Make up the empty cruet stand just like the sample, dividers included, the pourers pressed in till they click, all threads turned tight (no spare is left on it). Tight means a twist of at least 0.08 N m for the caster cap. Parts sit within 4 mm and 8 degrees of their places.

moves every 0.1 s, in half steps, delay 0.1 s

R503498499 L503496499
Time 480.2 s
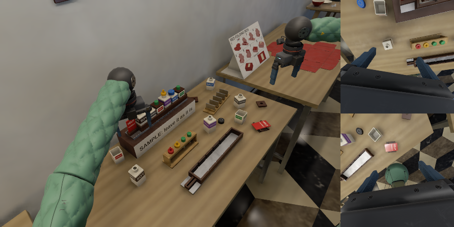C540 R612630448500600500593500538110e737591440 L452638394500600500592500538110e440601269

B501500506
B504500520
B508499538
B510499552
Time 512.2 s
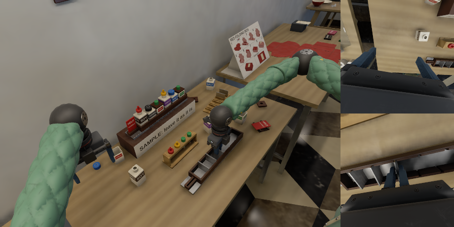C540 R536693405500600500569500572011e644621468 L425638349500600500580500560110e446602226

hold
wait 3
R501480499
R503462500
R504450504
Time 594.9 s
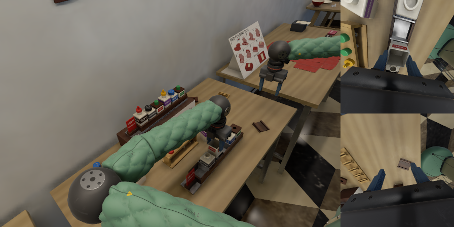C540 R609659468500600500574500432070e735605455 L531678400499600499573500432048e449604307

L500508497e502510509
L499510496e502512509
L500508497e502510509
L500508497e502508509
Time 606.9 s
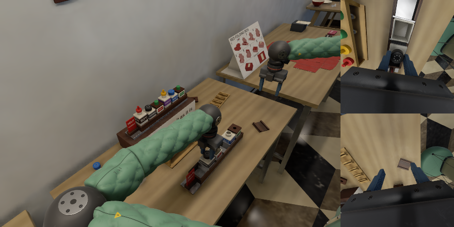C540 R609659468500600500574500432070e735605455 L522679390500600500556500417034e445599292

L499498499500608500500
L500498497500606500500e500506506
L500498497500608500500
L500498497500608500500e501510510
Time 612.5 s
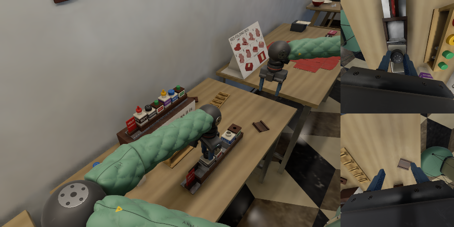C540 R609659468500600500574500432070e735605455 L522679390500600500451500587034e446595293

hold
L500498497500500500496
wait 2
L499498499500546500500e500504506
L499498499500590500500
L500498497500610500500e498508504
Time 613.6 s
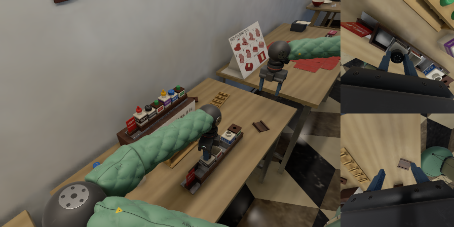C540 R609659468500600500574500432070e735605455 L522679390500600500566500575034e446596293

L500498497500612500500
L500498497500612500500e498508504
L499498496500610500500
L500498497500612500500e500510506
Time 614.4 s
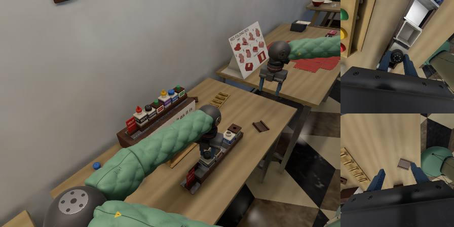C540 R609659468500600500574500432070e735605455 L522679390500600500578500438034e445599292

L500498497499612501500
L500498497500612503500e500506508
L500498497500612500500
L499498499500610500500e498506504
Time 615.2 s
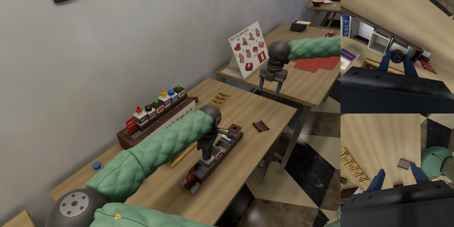C540 R609659468500600500574500432070e735605455 L522679390500600500434500425034e445602292

L500498497500612500500e500506506
L500498497500614500500
L500498497500610500500e501506507
L499498499500612500500
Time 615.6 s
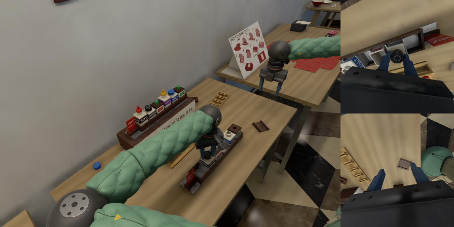C540 R609659468500600500574500432070e735604455 L522680390500600500400500496034e445602293

L499498499500604500500e501506507
L500498497500568500500
hold
hold
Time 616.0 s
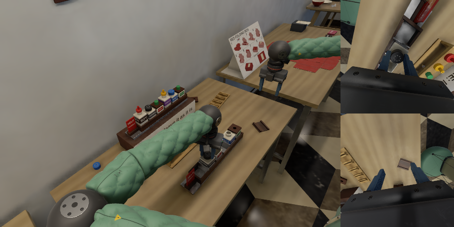C540 R609659468500600500574500432070e735604455 L522680390500600500410500545034e445603293

L499498499500500500500
hold
hold
L500498497501500499510
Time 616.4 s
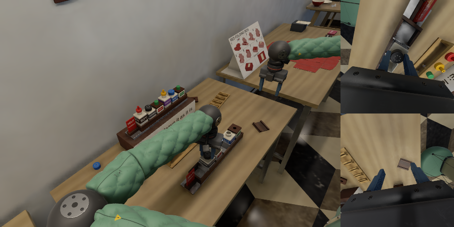C540 R609659468500600500574500432070e735604455 L522680390500600499411500545034e445603293

L500498497501500499506
hold
hold
L500496497501492501500
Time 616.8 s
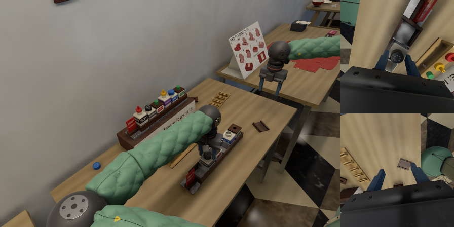C540 R609659468500600500574500432070e735604455 L522680390501600500411500545040e444603292

L500498497501456501500
L500498497500414500500e502500509
L499498499500392500500
L499496499500390500500e504500510
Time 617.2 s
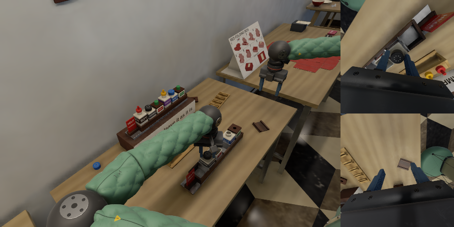C540 R609659468500600500574500432070e735604455 L522680390500600500400500495040e444602292

L500498497500388500500
L500498497500390500500e502498509
L500498497500388500500
L500496497500388500500e501494504
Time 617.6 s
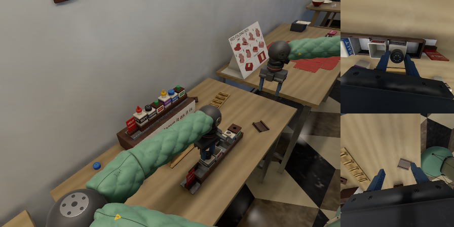C540 R609659468500600500574500432070e735604455 L522679390500600500434500425040e445601293

L499498496500386500500
L500498497500388500500
L499498499500388500500e501500507
L499498499500390500500
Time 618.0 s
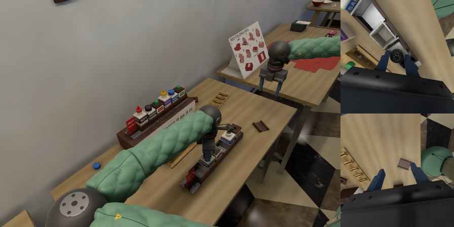C540 R609659468500600500574500432070e735605455 L522680390500600499520500402040e445601293

L500496497501388501500e502498509
L500498497501388501500e502500509
L500498497500390500500e502496509
L500498497501390499500
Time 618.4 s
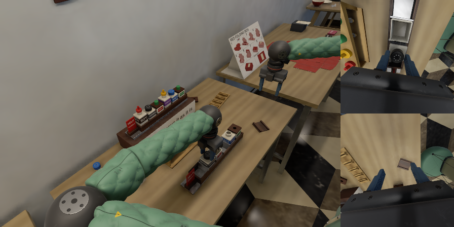C540 R609659468500600500574500432070e735604455 L522680390500600500585500447040e445599293

L499496499501388499500e502498506
L500498497500388500500
L500498497500388500500e504498510
L500498497500388500500
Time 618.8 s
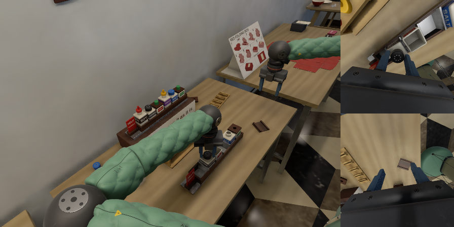C540 R609659468500600500574500432070e735604455 L522680390500600500599500516040e445598293

L499496499500390500500e502498509
L500498497500388500500
L500498497501390499500e502498506
L500498497501386499500
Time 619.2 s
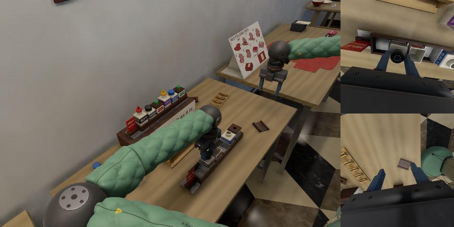C540 R609659468500600500574500432070e735604455 L522680390500600500557500582040e445597293

L499496499500388500500e501494504
L500498497500388500500
L500498497500386500500
L500498497500396500500e502498509
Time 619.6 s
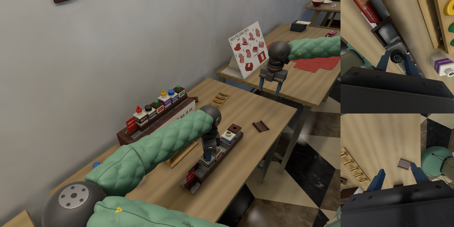C540 R609659468500600500574500432070e735605455 L522680390500600500478500598040e446596293

L500498497500436500500
L500496497500476500500
hold
L499496499501500501491
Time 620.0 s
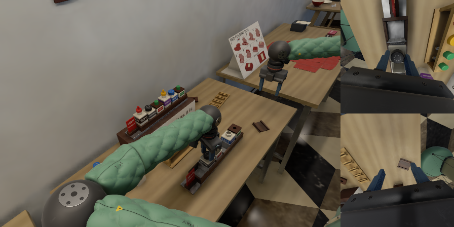C540 R609659468500600500574500432070e735604455 L522680390500600500451500587040e446595293

L500498497
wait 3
L500498497500500500496
hold
hold
L499498499499546499500
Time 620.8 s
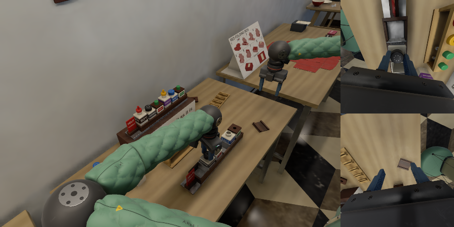C540 R609659468500600500574500432070e735604455 L522680390499600500451500587034e446595293

L499498499499590499500e497510503
L500498497500612500500
L500500497500610500500
L500500497500610500500e498510504
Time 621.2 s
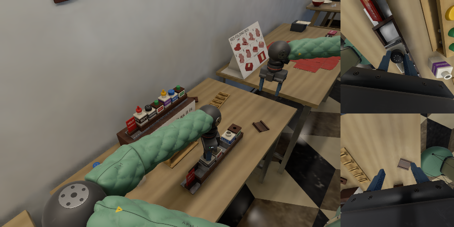C540 R609659468500600500574500432070e735604455 L522680390500600500511500599034e446597293

L500498497500612500500
L500498497500612500500e500508506
L500498497500614500500
L500498497500612500500e500508506
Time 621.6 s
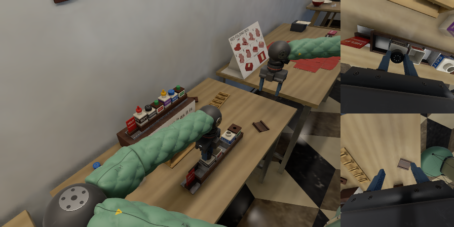C540 R609659468500600500574500432070e735605455 L522680390500600500580500560034e445598293

L500498497500610500500
L500498497499610501500
L497498497499612501500e501510510
L497498497500612500500
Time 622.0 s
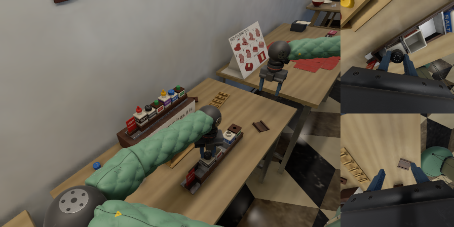C540 R609659468500600500574500432070e735605455 L522680390500600500599500483034e445599293

L500498497500610500500e500504506
L500500497500612500500
L500498497500612500500e501508507
L499498496500612500500
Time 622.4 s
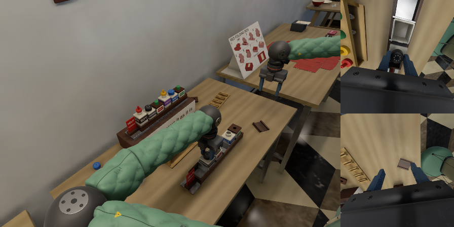C540 R609659468500600500574500432070e735605455 L522680390500600500556500417034e445600292

L500498497501610501500e500506506
L500498497501614501500
L499498499500610500500e502510511
L499498499500614500500
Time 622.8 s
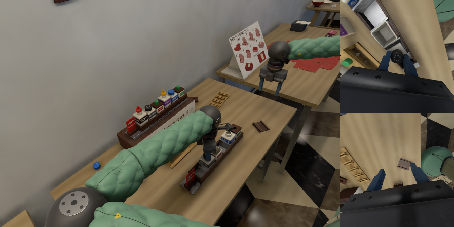C540 R609659468500600500574500432070e735604455 L522680390500600500478500403034e445601292

L500498497500610500500e501506507
L500500497500612500500
L500498497500612500500e501506507
L500498497500610500500
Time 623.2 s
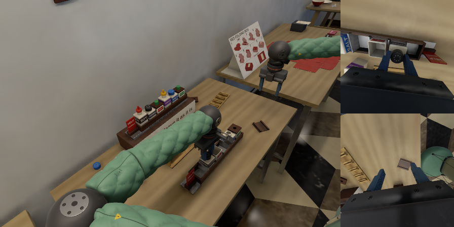C540 R609659468500600500574500432070e735605455 L522680390500600499414500448034e445602293

L500498497501612499500e500506503
L500498497501612499500
L500498497500604500500
L499498499500568500500e500504506
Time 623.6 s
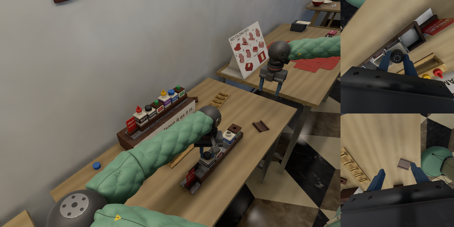C540 R609659468500600500574500432070e735605455 L522680390500600500404500526034e444603292

L499498499500526500500
hold
hold
L500498497500500500510
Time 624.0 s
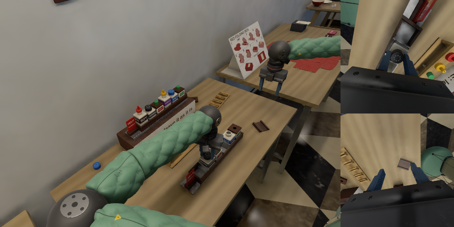C540 R609659468500600500574500432070e735604455 L522680390500600500411500545034e445602293

L500498497500500500506
hold
hold
L500498497501494499500
L500498497501460499500
